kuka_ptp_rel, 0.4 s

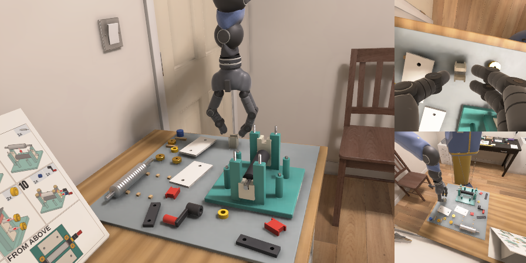R joints 107 41 -121 108 -68 6 -10, 733 -262 70, 0 0 -100, -96 27 0, 36, tips 0 -30 177, 15 28 178, -15 28 178. Torso joints 714. Camera 777 612 429, 7 -92 -38, -100 -4 -8

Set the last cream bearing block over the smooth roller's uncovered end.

PTP_REL {A1 -2.04, A2 -0.30, A3 -0.24, A4 -0.78, A5 1.14, A6 -1.57, A7 -0.36}
GRIP(17.7)
SET_thumb({thumb_x 0.0, thumb_y 4.7, thumb_z 0.0})
SET_index({index_x 0.0, index_y -6.1, index_z 0.0})
SET_middle({middle_x 0.0, middle_y -6.0, middle_z 0.0})
